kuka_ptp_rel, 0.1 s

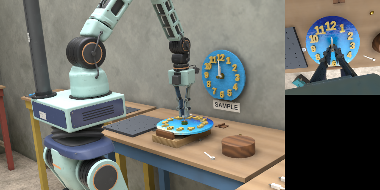R joints 7 37 6 117 -8 27 -7, 461 -11 107, 0 0 -100, 21 -98 0, 14. Torso joints 420. Base. Camera -623 -1126 535, 60 77 -21, 77 -63 -8

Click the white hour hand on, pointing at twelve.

PTP_REL {A1 -0.05, A2 0.46, A3 -0.11, A4 -0.01, A5 -0.08, A6 -0.45, A7 0.03}
GRIP(0.1)
